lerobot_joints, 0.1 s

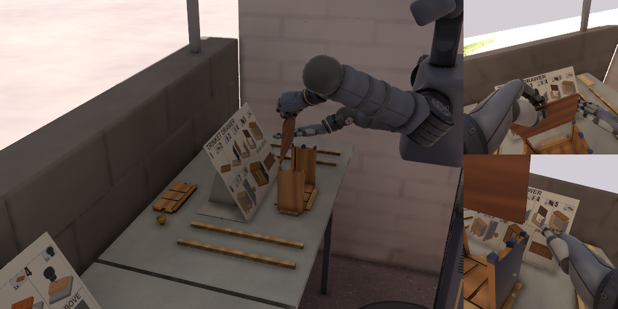R joints 1 38 -22 122 25 -43 41, 496 -140 111, 27 47 -84, 94 6 34, 28, tips 55 104 74, 26 141 100, 4 154 102, -18 144 97, -40 122 85. L joints -56 146 60 131 44 -54 132, 490 15 324, 19 -47 -86, -98 -8 -18, 1, tips 14 -38 124, 22 -53 125, 5 -53 125, -10 -43 56, -21 -38 53. Torso joints 778. Base. Camera 83 1505 946, 34 -83 -45, -93 -37 -3
{"right_j1.pos": 1.4, "right_j2.pos": 37.7, "right_j3.pos": -21.8, "right_j4.pos": 122.0, "right_j5.pos": 25.3, "right_j6.pos": -43.0, "right_j7.pos": 40.9, "right_grip.pos": 30, "right_thumb_x.pos": 55.5, "right_thumb_y.pos": 104.0, "right_thumb_z.pos": 74.3, "right_index_x.pos": 26.5, "right_index_y.pos": 141.1, "right_index_z.pos": 100.1, "right_middle_x.pos": 4.0, "right_middle_y.pos": 153.5, "right_middle_z.pos": 101.7, "right_ring_x.pos": -17.5, "right_ring_y.pos": 144.0, "right_ring_z.pos": 97.4, "right_little_x.pos": -40.0, "right_little_y.pos": 122.5, "right_little_z.pos": 85.1, "left_j1.pos": -55.7, "left_j2.pos": 146.4, "left_j3.pos": 59.8, "left_j4.pos": 130.7, "left_j5.pos": 44.1, "left_j6.pos": -53.9, "left_j7.pos": 132.1, "left_grip.pos": 1, "left_thumb_x.pos": 14.0, "left_thumb_y.pos": -37.5, "left_thumb_z.pos": 123.7, "left_index_x.pos": 22.3, "left_index_y.pos": -53.4, "left_index_z.pos": 125.0, "left_middle_x.pos": 4.8, "left_middle_y.pos": -53.2, "left_middle_z.pos": 124.8, "left_ring_x.pos": -9.9, "left_ring_y.pos": -43.4, "left_ring_z.pos": 56.3, "left_little_x.pos": -20.7, "left_little_y.pos": -38.2, "left_little_z.pos": 53.3, "t1.pos": 778.1, "forward.pos": 0.0, "left.pos": 0.0, "turn_left.pos": 0.0}

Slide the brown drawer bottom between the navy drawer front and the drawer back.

{"right_j1.pos": 1.4, "right_j2.pos": 37.7, "right_j3.pos": -21.8, "right_j4.pos": 122.0, "right_j5.pos": 25.3, "right_j6.pos": -43.0, "right_j7.pos": 40.9, "right_grip.pos": 30, "right_thumb_x.pos": 56.0, "right_thumb_y.pos": 103.5, "right_thumb_z.pos": 74.4, "right_index_x.pos": 26.4, "right_index_y.pos": 143.8, "right_index_z.pos": 96.3, "right_middle_x.pos": 4.0, "right_middle_y.pos": 153.5, "right_middle_z.pos": 101.7, "right_ring_x.pos": -17.6, "right_ring_y.pos": 144.1, "right_ring_z.pos": 97.4, "right_little_x.pos": -40.1, "right_little_y.pos": 122.5, "right_little_z.pos": 85.1, "left_j1.pos": -55.6, "left_j2.pos": 146.4, "left_j3.pos": 59.5, "left_j4.pos": 129.6, "left_j5.pos": 46.2, "left_j6.pos": -52.0, "left_j7.pos": 130.5, "left_grip.pos": 0, "left_thumb_x.pos": 15.4, "left_thumb_y.pos": -54.3, "left_thumb_z.pos": 117.2, "left_index_x.pos": 20.6, "left_index_y.pos": -42.7, "left_index_z.pos": 120.5, "left_middle_x.pos": 4.9, "left_middle_y.pos": -43.7, "left_middle_z.pos": 119.9, "left_ring_x.pos": -10.0, "left_ring_y.pos": -43.5, "left_ring_z.pos": 55.9, "left_little_x.pos": -20.4, "left_little_y.pos": -38.8, "left_little_z.pos": 52.9, "t1.pos": 778.2, "forward.pos": 0.0, "left.pos": 0.0, "turn_left.pos": 0.0}
